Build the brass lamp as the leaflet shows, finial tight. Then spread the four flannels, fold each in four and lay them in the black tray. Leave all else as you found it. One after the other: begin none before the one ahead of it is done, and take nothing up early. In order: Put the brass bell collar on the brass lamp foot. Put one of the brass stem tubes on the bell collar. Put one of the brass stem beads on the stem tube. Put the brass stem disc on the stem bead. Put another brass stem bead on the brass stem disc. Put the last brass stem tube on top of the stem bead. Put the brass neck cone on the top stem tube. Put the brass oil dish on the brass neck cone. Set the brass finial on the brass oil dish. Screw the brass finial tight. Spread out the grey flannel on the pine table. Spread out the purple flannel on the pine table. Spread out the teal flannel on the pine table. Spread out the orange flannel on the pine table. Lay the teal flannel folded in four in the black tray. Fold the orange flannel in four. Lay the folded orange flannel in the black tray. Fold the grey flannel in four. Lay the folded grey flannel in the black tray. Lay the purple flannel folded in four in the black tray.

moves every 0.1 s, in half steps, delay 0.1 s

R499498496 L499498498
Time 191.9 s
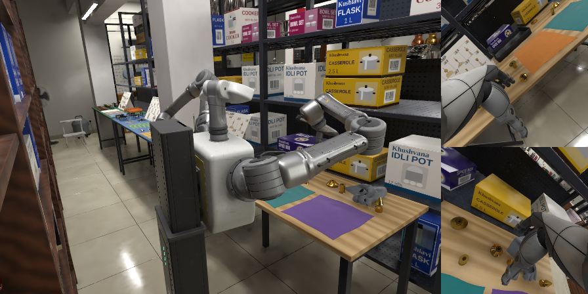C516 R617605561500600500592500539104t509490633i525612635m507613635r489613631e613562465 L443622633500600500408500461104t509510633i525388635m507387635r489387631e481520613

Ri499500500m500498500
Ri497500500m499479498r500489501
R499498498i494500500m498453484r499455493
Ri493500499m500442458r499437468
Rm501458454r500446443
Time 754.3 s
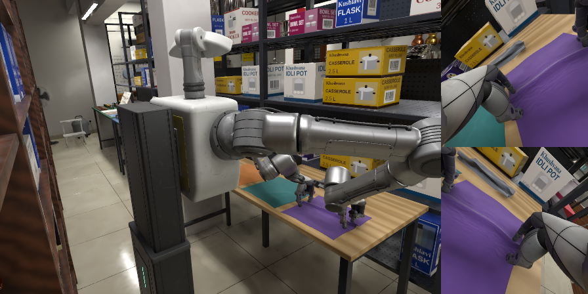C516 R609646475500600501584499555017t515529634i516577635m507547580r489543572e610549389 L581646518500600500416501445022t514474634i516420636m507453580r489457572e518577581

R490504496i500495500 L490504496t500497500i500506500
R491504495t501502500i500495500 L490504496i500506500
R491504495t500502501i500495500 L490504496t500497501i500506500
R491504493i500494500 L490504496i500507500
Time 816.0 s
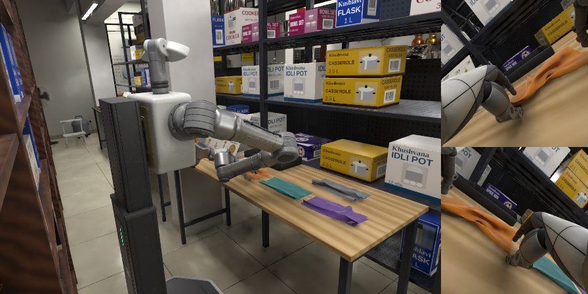C516 R534643594540588525574453548021t514525634i516577636m507547580r489543571e558583515 L506643637539588525426547452020t514475634i516424636m507453580r489457571e399584660

hold
L499496496
R499498496
hold
hold
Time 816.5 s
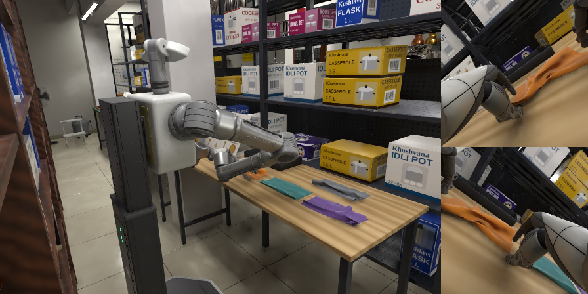C516 R533643594540588525574453548020t514526634i516577636m507547580r489543571e558584515 L506643637539588525426547452019t515474634i516424636m507453580r489457571e399584660

R493496494501500502500 L493496494
R487492490499500503500e501496502 L487492490499500503500
R482486488496500506500e503490503 L482486488497500508500
R481480486494500511500 L481480486494500511500
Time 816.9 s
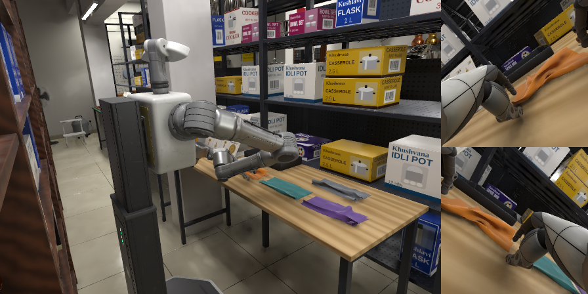C516 R531642593537590524575456549020t514526634i516577636m507547580r489543571e559583516 L503642635537590524425544451019t515474634i516424636m507453580r489457571e398583661

R484474487490500517500 L484472487490500517500
R487468490487500520500 L487468490487500520500
R493464492487500520500 L493466494488500520500
R496464495488500518500 L499464496490500517500
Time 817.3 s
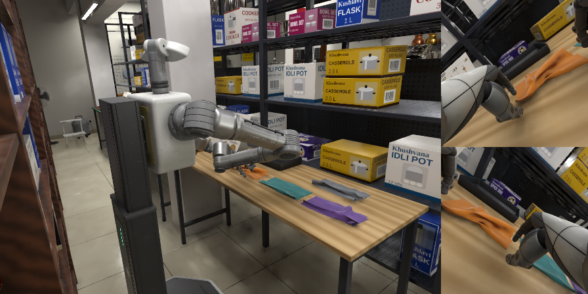C516 R527636590524596516580471552020t514526634i516577636m507547580r489543571e561579513 L500636633525596516420529448019t515474634i516424636m507453580r489457571e399575664

R502464499491500514500e514470497 L502462499490500517500
R508464503492500512500e513468499 L505462502491500514500
R508462503492500512500e514468497 L508462503492500512500
R510462503494500511500 L510462503494500511500
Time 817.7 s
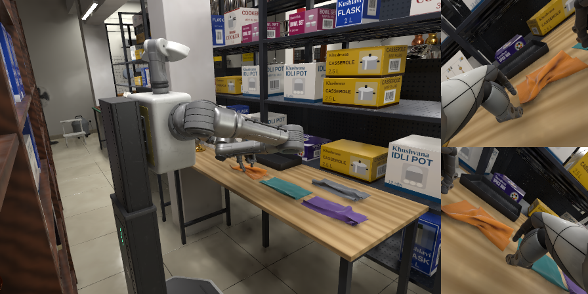C516 R528628591514599509583483554020t514526634i516577636m507547580r489543571e564573512 L501628634514599509417516447019t515474634i516424636m507453580r489457571e402566667

R508464503494500511500 L510462503494500511500
R508466503494500511500 L510464503494500511500e521454511
R508470503495500509500 L505470502496500510500e518462508
R504478500496500506500 L504476500497500508500
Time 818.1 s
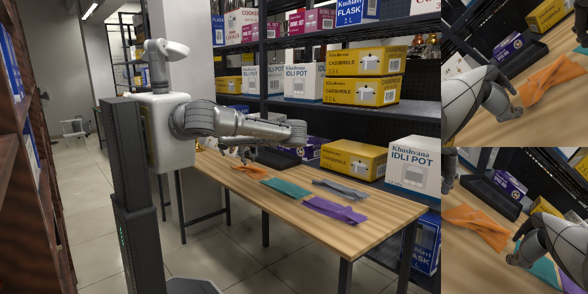C516 R530621592506600504584493554020t514526634i516577636m507547580r489543571e566568511 L502621635506600504416507446019t515474634i516424636m507453580r489457571e406557669

R502488499497500503500 L502486499
hold
hold
hold
R508500493501494502500t500499500i500502500 L503498492500506500500t500502500i500499500
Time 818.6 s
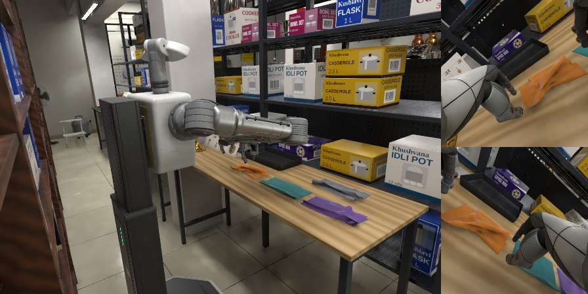C516 R530620592505600503584495554020t514526634i516577636m507547580r489543571e567567511 L503620635504600503416505446019t515474634i516424636m507453580r489457571e406556669

R519500488501486502500 L508496488502512499500
R532500483501476504500i500501500 L515494483503518501500
R538502481500468506500 L517492478503524501500
R541502479500466506500 L519492477503526501500
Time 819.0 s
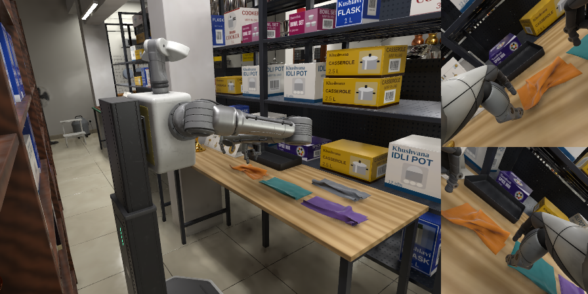C516 R535620590502600503576496565022t514525634i516579636m507547580r489543571e571564500 L505619632504600504411505455021t514475634i516423636m507453580r489457571e408555669

R542500481502466506500e522472425 L519492477504526500500
R542500481502464506500e518470426 L518492480504526500500
R542500481502464506500e514472428 L518492480503526501500
R543500479502466506500e509474436 L519492477503526501500
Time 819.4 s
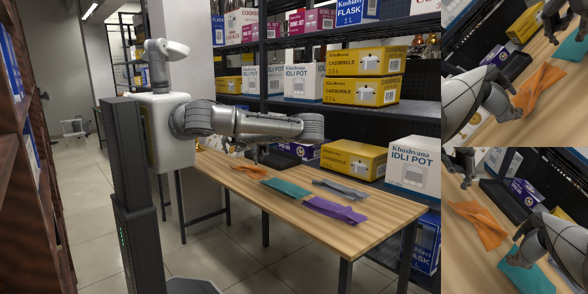C516 R544621586497600503556499583022t514525634i516578636m507547580r489543571e575557484 L509618628504600506404506474021t514476634i516423636m507453581r489457571e411554670

R543502479502466506500e507468446 L519492477503526501500
R544502480500466506500e505466453 L517492478503526501500
R542500481500466506500e504458462 L517492478503526501500
R542500481502466506500 L517492478503526501500
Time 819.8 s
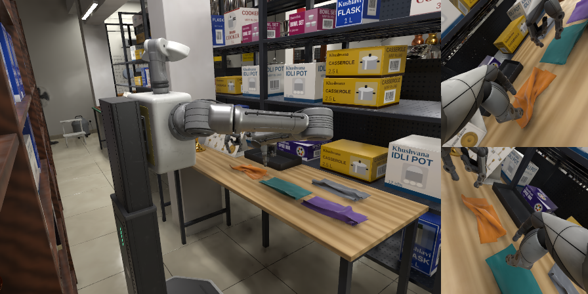C516 R553622582492600502532501595022t514525634i516578636m507547580r489543571e577550474 L513617624504600507400505494021t514476634i516423636m507453581r489457571e415552670

R542500481502466506500 L517492478503526501500
R540500482500466506500 L519492477504526500500
R538504483500466506500 L519492477502526499500
R538506483500466506500 L518492480502526499500e528478500
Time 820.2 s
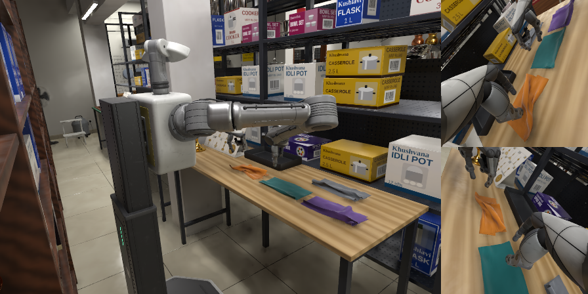C516 R562623579488599500506501600022t514525634i516578636m507547580r489543571e577537472 L518615619505599509401504514021t514476634i516423636m507453581r489457571e420550670

R538508483500468504500e496448538 L516494481503526501500e529478497
R532514483498468505500e501506519 L516494481503526501500
R523520482496466506500 L517492478503526501500
R521524481497466508500 L519492477503526501500
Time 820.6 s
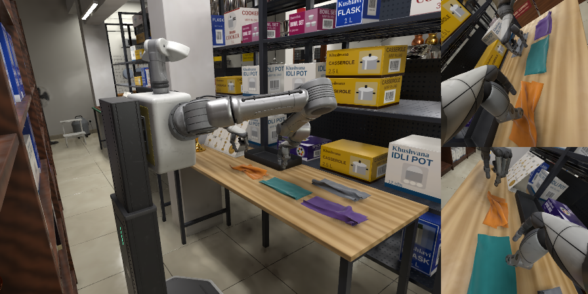C516 R570626575484599496482501598022t514525634i516578636m507547580r489543571e577535476 L522615615506599510406503534021t514476634i516423636m507453581r489457571e426545670

R523524482497464508500 L519492477503526501500
R523524482497464508500 L517492478504526500500
R524522484497466508500 L516492481504526500500
R520518486498472507500 L512494482503522501500
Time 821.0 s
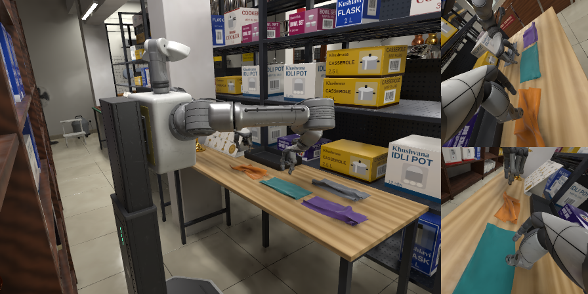C516 R576631571480597489457501590022t514525634i516578636m507547580r489543571e577549479 L526613611508599511415501552021t514476634i516423636m507453581r489457571e433540669

R513514489500480504500 L508494488500514500500
R506506493498490501500 L503496492500508500500
hold
hold
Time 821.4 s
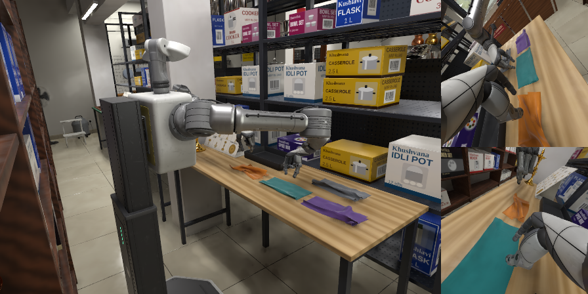C516 R579634570478597486446500584022t514525634i516578636m507547580r489543571e576553482 L528612609509599511420500561021t514476634i516423636m507453581r489457571e435538668

R499500498500500500500
R499500498
L500498496
L507504486502502499500
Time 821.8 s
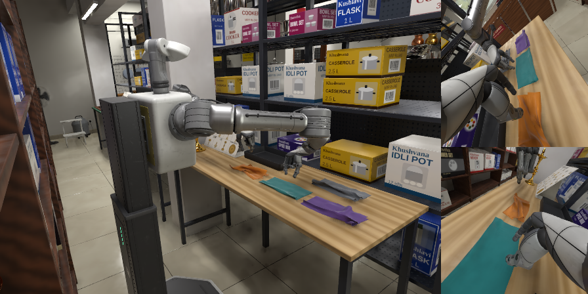C516 R579634570478597486446500584022t514525634i516578636m507547580r489543571e576553482 L528612609508599511420500560021t514476634i516423636m507453581r489457571e435539668

L517510472502506499500
L527518455501508497500
L538524440503510497500
L543526434505512496500e578534474
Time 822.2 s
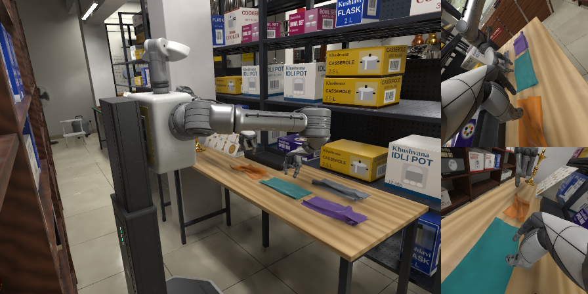C516 R579634570478597486446500584022t514525634i516578636m507547580r489543571e576553482 L533616602510599512423500564021t514476634i516423636m507453581r489457571e446544666

L543524434505514496500
L541524434502514495500
L541526434502514495500
L541526436502512495500
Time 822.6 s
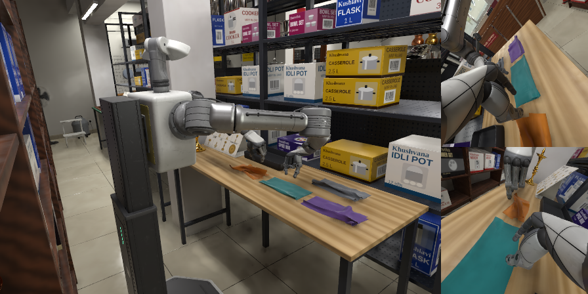C516 R579634569478597486446500584022t514525634i516578636m507547580r489543571e576552482 L543622587514598513430500572021t514476634i516423636m507453581r489457571e461551659

L541526434502512495500
L541526434503514497500
L541526436503514497500
L541526436502512495500
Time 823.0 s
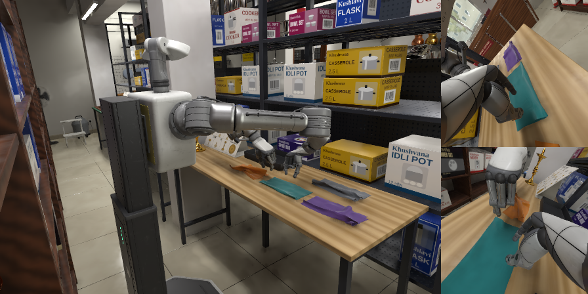C516 R579634570478597486446500584022t514525634i516578636m507547580r489543571e576552482 L553628573517598514438500578021t514476634i516423636m507453581r489457571e475557649

L540524437502512495500e556518450
L531518447502510495500
L523512461503508497500
L510506481
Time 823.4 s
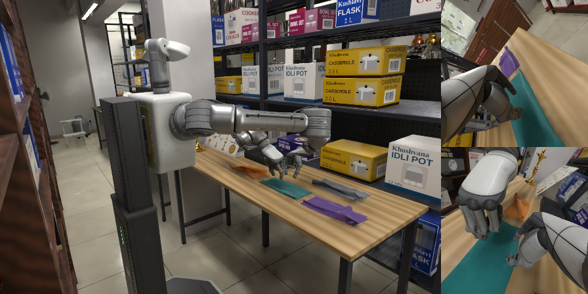C516 R579634569478597486446500584022t514525634i516578636m507547580r489543571e576553482 L562633561521597514445500583021t514476634i516423636m507453581r489457571e485560640

L500500496
hold
hold
hold
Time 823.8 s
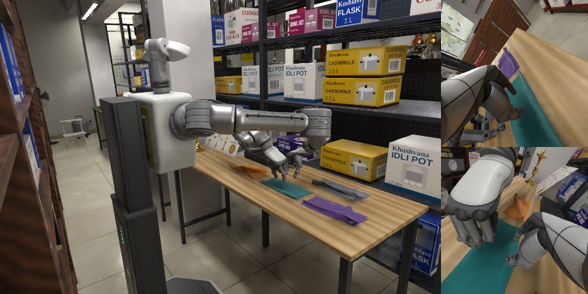C516 R579634569478597486446500584022t514525634i516578636m507547580r489543571e576553482 L563634559521597515445499584021t514476634i516423636m507453581r489457571e486561639

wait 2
L496500501
hold
L496498501
hold
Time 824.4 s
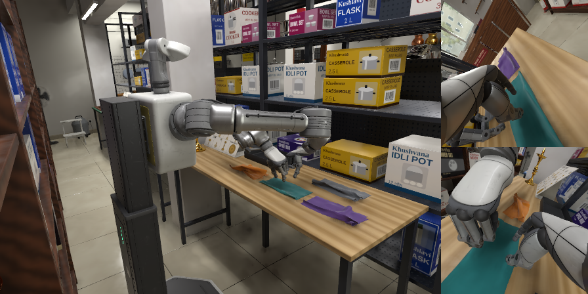C516 R579634569478597486446500584022t514525634i516578636m507547580r489543571e576553482 L563634559521597515445499584021t514476634i516423636m507453581r489457571e485561639

hold
R496502500 L498504501
R496508501 L498510501499500498500
R496516501 L496516500497500499500
R498520501e497514514 L496520500497500499500
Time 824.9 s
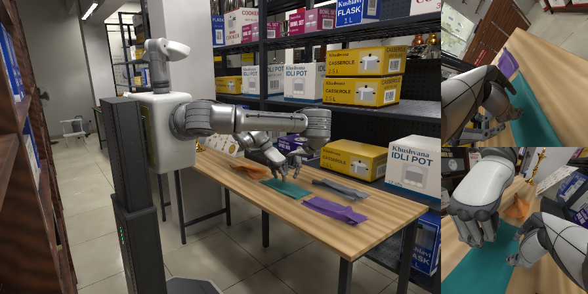C516 R579635570478597486446500584022t514525634i516578636m507547580r489543571e576554482 L563635559522597514445500584021t514476634i516423636m507453581r489457571e485563639

R496522501503500501500e497516514 L496522500
R496522501 L496522500499500498500
R498522501 L496522500
R498520501 L496522501
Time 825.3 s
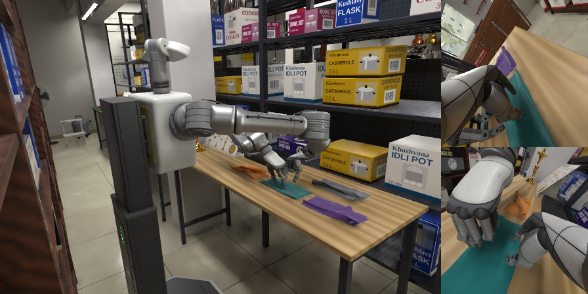C516 R579641570477597487446499584022t514525634i516578636m507547580r489543571e575557484 L562641559522597513445501584021t514476634i516423636m507453581r489457571e483568639

R496520501 L496524501497500499500
R496522501 L496520500
R496518500 L497516499
R497510499 L497512499
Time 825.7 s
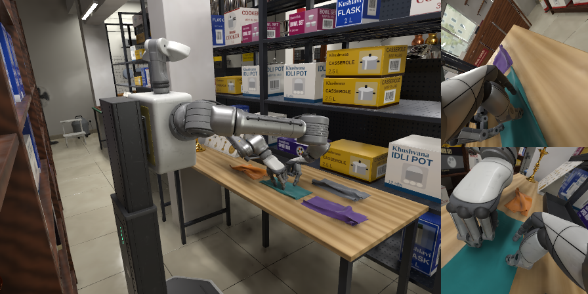C516 R578646570477597487446498584022t514525634i516578636m507547580r489543571e575561485 L562646559523597512445502584021t514476634i516423636m507453581r489457571e482572638

R497504499
Ri500499500
hold
Ri499498499 L498502501
R499504498t500502500i499496499 Lt500499500i500502500
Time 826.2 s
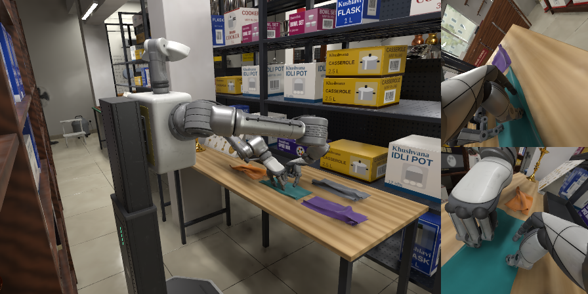C516 R578646570478597487446499584022t514525634i516578636m507547580r489543571e575561485 L562647559523597512445502584021t514476634i516423635m507453581r489457571e482573638

R500504496t501505500i500494500 L495504504t501495500i500505500
R502504493 L495506509
R502504493t501504500i500495500 L495506509i500506500
R501504491t501504500i500493500 L495506509t501497501i501506500
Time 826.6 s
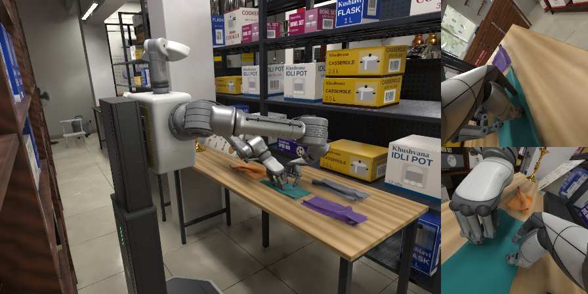C516 R579646569478597487446499584015t515529634i516574636m507547580r489543571e575561485 L561646560523597512446503584016t515472634i516427636m507453581r489457571e482573639

R503504490t501504500 L495506509t501497501i501507500
R503504490t501504500i501493499 L495506509t500497500i501508499
R501504491500500500500t501504500i501492499 L495506509t501496500i501508499
R501504491t501503500 L496506510t501496500i501507499
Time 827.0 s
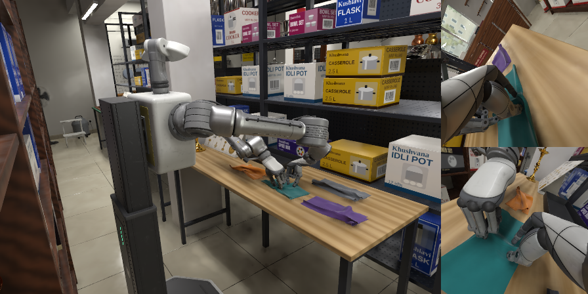C516 R580646568477597488446498584007t516534634i517567636m507547580r489543571e575561483 L561646561523597512446503584007t516467634i517434636m507453581r489457571e481572640

R501504491t500503500i500495500 L496506510
R499504492t500503500i500495500 L497506508t500498500i500505500
Ri500495500 Lt500498500i500505500
Rt500503501i500494500 Lt500498501
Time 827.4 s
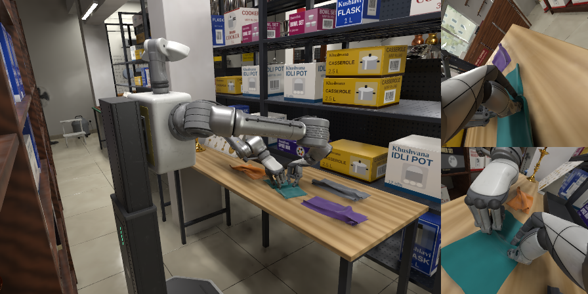C516 R580646567477597488446498584000t517538634i517562636m507547580r489543571e575561482 L561646562523597512446503584001t516462634i517437636m507453581r489457571e480572640

R499504496t501503501i501493500 Lt500497501i501507500
Rt501504500i501497499 Lt500496500i500502499
Rt501506500i500498499 Lt501495500
Rt501507499i500500499 Lt501494500
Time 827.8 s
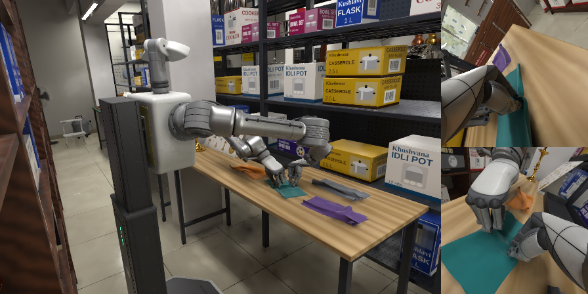C516 R580646567478597488446498584000t517540635i518558636m507547580r489543571e575561482 L561646563523597512446503584000t517460635i517438636m507453581r489457571e480572640

Rt501504499i501495499 Lt501494500
Rt501511496i502486496m500500499r500500499 Lt501493500
Rt502517494i503480493m500500496r500500497 Lt501491499i500501500
Rt502521492i504477491 Lt501490497i501507498m500500499r500500499
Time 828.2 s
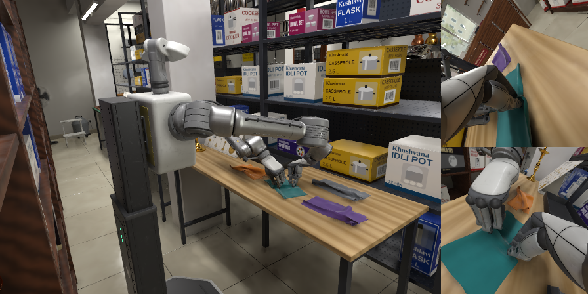C516 R580646567478597488446498584000t517541635i518558636m507547579r489544570e575561482 L560646563523597512445502584000t517458636i517438636m507453581r489457571e480572640

Rt502521492m500500497r500500497 Lt502483493i502515495m500500496r500500497
Rt502521492m500500497r500500497 Lt503478491i504521492
Rt502521492m500500497r500500497 Lt503478492m500500496r500500497
Rt502521492m500500497r500500497 Lt502478492i503519493m500500497r500500497
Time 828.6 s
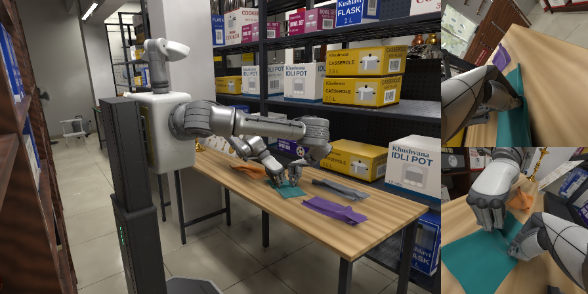C516 R580646567478597487446498584000t517541635i518557636m507547574r489544566e575561482 L561646563523597512446502584000t517456635i519440636m507453576r489457568e480572640

Rt502521492m500500497r500501497 Lt503479492m500500497r500500497
Rt502521492m500500497r500501497 Lt502479492m500500497r500500497
Rt502521492m500500497r500501497 Lt502478492m500500497r500499497
Rt502521492m500500497 Lt502478492m500500497r500499497
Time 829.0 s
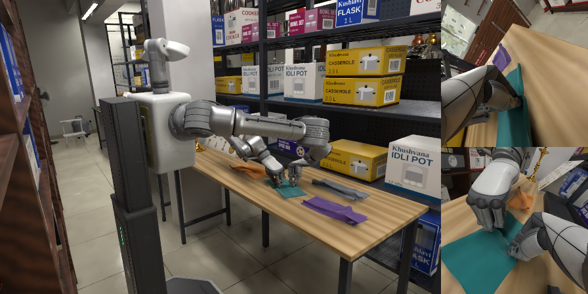C516 R580646567478597488446498584000t517541635i518557636m507547570r489545562e575561482 L561646563523596512446502584000t517456635i517440636m507453573r489456564e480572640

Rt502521492m500501498r500501498 Lt502478492m500500497r500499497
Rt502521493m500501498 Lt502478492m500500497
R497500499t502521493r500502499 L498504501t502478492m500499497r500499498
R496496500t502521492 L497500499t502478492
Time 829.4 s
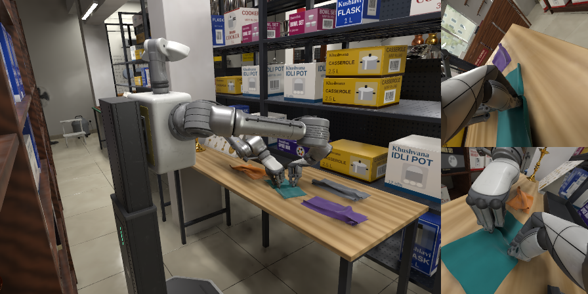C516 R580646567478597487446498584000t517541635i518557636m507548568r489546560e575561482 L561646563523597512446502584000t517456636i517440636m507452569r489455561e480571640

R496490501t502521492 L497494499t502478492r500498499
R494482502t502521492e502488506 L499484496t502478492
R493476503t502521492e503484507 L499478496t502482493i503515494
R491474506t502521492 L499476496t502487496i502510497
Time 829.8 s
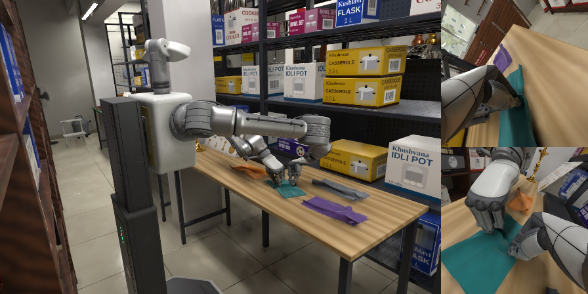C516 R579643567478597488446498584000t517541635i518556636m507548568r489547560e576558482 L561644562523597512446502584000t517456636i517440636m507452568r489453560e481570641

R492476507t502521492 L499478498t501488496
R492478507t502521493 L499478498t501488496
R492478507t502521493 L499478498t501488496i501510497
R492478507t502521492 L499478498t501488496r500501501
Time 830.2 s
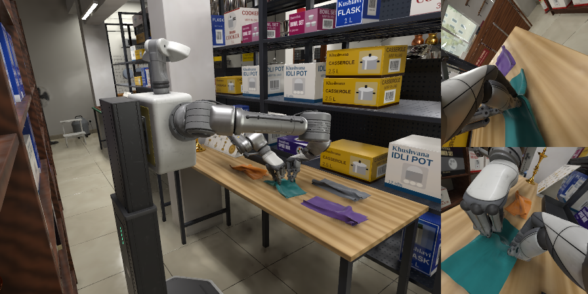C516 R578639569478597488446498584000t517541635i518556636m507548568r489547560e576555482 L561639562523597512445502584000t517457636i518440636m507452568r489453560e482567641

R492480507t502521492 L497478499t501487496m500500501
R492480507t502521492 L497478499t502487496
R494482507t502521492 L499480498t502487496
R495486504t502521492 L499486498t502487496
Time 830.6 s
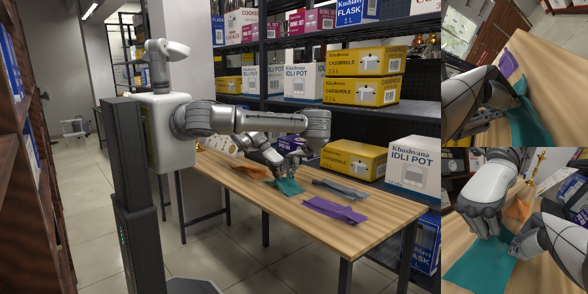C516 R577635571477597487446498584000t517541635i518556636m507548568r489547560e576553482 L562635562523597512446503584000t517457636i517440636m507452569r489454561e482563642

R494490502t502521492 L497492499t502487496
Rt502521492 Lt502487496
R498498501t502521493 Lt502487496
Rt502521493 L498498501t502487496
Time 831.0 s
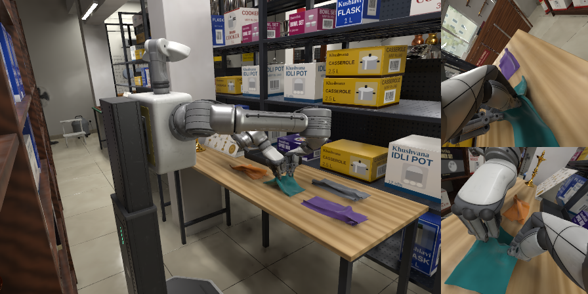C516 R577634571477597488446498584000t517541635i518556636m507548568r489547560e576553482 L562634561523597512445502584000t517457636i517440636m507452569r489454561e482563642

Rt502521492 Lt502487496
Rt502521492 Lt502487496
R496498500t502521492 Lt502487496
R494498502t502521492 Lt502487496
Rt502521492 Lt502487496
Rt502521492 Lt502487496
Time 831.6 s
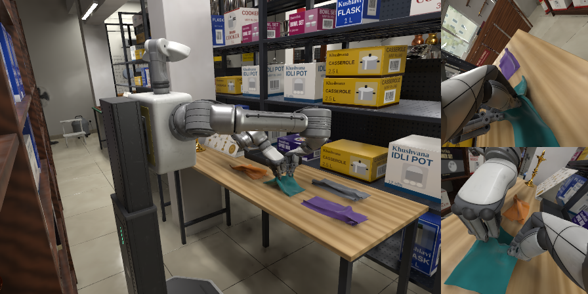C516 R577634571477597488446498584000t517541635i518556636m507548568r489547560e576553482 L562634562523597512445502584000t517457636i517440636m507452569r489454561e482563642

Rt502521493 Lt502487496
Rt502521493 Lt502487496
R497496499t502521492 L496496500t502487496
R497490499t502521492 L496490500t502487496
R496482501t502521492 L498484501t502487496
R496474501t502521492 L496476501t502487496e505472502
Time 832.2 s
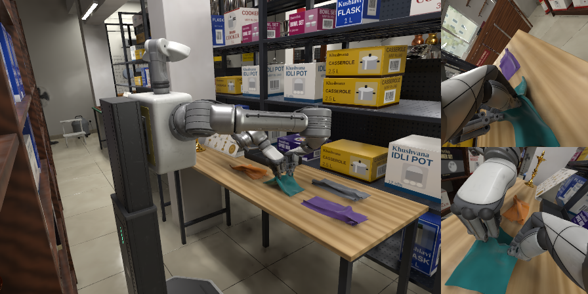C516 R577632571477597488446498584000t517541635i518556636m507548568r489547560e576552482 L562632562523597512445502584000t517457636i517440636m507452569r489454561e482561642

R496470501t502521492 L496468501t502487496e507464502
R496468501t502521492 L496466501503500501500t502487496e505468502
R494468502t502521493e501480508 L496468501t502487496e506472500
R494468502498500501500t502521493 L496468501t502487496
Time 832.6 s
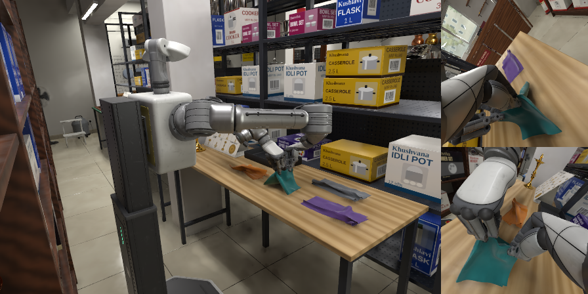C516 R576625572478597488446498584000t517541635i518556636m507548568r489547560e577548481 L561626562523597513445501584000t517457636i517440636m507452569r489454561e483555643

R497466503t502521492 L496466501t502487496
R497466503t502521492 L494468502t502487496
R496468501499500498500t502521492 L494468502t502487496
R496468501t502521492 L496468501501500502500t502487496
